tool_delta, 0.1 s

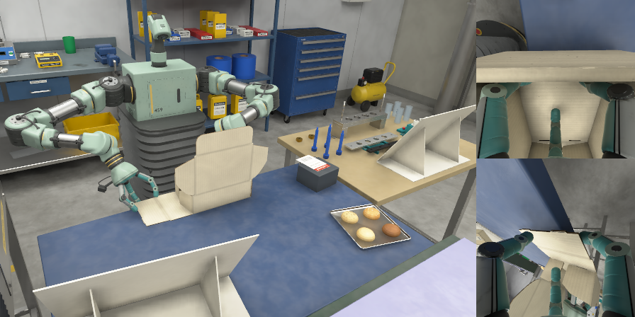R -294 738 1037, 59 74 -32, 38 9 92, 80, tips 0 -48 147, 42 24 146, -41 24 146. L -18 746 1170, -1 100 0, 86 1 -51, 80, tips 0 48 146, 42 -24 147, -41 -24 147. Base. Camera 764, 2 47 88, 100 -4 0

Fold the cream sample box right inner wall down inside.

R488491491505501505501t500500500i500500500m500500500 L500500509499500500503t500500500i496499501m494497501
